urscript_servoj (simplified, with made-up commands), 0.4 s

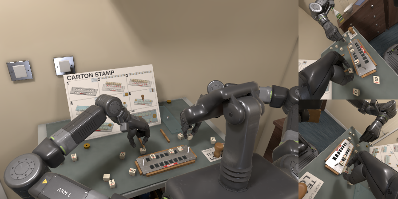R joints 122 53 -107 107 133 -60 -51, 434 -137 86, -1 4 -100, -7 100 4, 9, tips 15 29 124, 16 62 126, 6 45 63, -10 42 56, -22 41 51. L joints 100 47 -75 109 110 -70 -24, 438 88 105, 1 -1 -100, -6 100 -1, 13, tips 15 -27 124, 15 -67 126, 6 -43 74, -10 -41 65, -22 -39 59. Torso joints 187. Base. Camera -206 332 723, 78 -34 -52, -38 -92 4
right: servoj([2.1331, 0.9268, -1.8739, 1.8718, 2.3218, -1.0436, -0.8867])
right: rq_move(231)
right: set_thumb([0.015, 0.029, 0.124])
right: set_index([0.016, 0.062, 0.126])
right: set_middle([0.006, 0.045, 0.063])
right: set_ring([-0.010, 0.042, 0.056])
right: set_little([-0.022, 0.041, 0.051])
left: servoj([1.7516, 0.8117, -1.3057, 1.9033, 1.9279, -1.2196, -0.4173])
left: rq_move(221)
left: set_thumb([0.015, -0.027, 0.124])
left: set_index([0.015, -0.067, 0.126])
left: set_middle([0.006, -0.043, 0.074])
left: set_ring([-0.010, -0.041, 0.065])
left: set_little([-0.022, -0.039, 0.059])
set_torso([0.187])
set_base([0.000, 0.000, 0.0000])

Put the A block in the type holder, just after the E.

right: servoj([2.4117, 0.8181, -2.1610, 2.1296, 1.8894, -0.6076, 0.0626])
right: rq_move(255)
right: set_thumb([0.016, 0.042, 0.120])
right: set_index([0.017, 0.050, 0.122])
right: set_middle([0.006, 0.044, 0.063])
right: set_little([-0.021, 0.041, 0.052])
left: servoj([1.7458, 0.8775, -1.2874, 1.8795, 1.9698, -1.2677, -0.4891])
left: rq_move(222)
left: set_index([0.015, -0.066, 0.126])
left: set_middle([0.006, -0.044, 0.074])
left: set_ring([-0.010, -0.041, 0.066])
left: set_little([-0.021, -0.039, 0.059])
set_torso([0.188])
